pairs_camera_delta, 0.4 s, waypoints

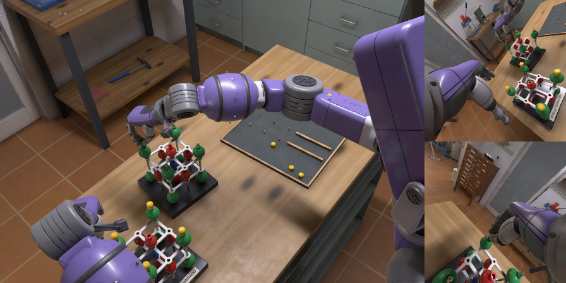R -196 -3 1073, -14 62 77, -91 -38 15, 4, tips 15 38 124, 24 52 125, 6 62 126, -10 43 56. L -231 191 802, 6 68 73, 30 68 -67, 96, tips 15 12 123, 21 -106 124, 4 -106 125, -13 -107 122. Base. Camera 978, -6 -68 -73

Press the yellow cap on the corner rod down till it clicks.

R: position x=+1 y=+7 z=+8 grip=-4 thumb thumb_x=+0 thumb_y=+10 thumb_z=-3 index index_x=-1 index_y=-3 index_z=-1 middle middle_x=+0 middle_y=-9 middle_z=-4 ring ring_x=+0 ring_y=+0 ring_z=+0 | L: position x=+0 y=+0 z=+0
